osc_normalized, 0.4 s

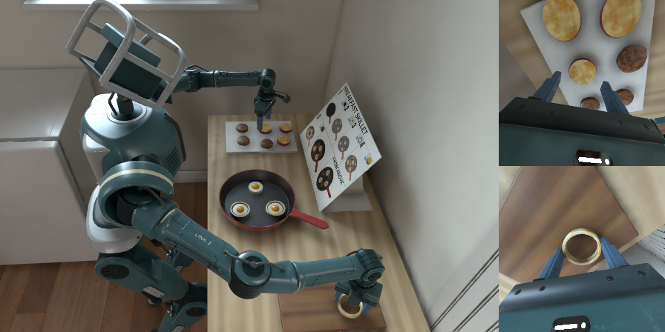R 586 -410 38, 2 1 -100, 81 -58 1, 68. L 494 404 59, -1 1 -100, -58 -81 0, 75. Base. Camera 190 -853 1068, 14 70 -70, 99 -16 3

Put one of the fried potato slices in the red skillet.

[-0.003, -0.004, 0.278, 0.000, 0.000, 0.000, -0.16, 0.000, 0.000, 0.000, 0.000, 0.000, 0.000, -0.36, 0.000, 0.000, 0.000]
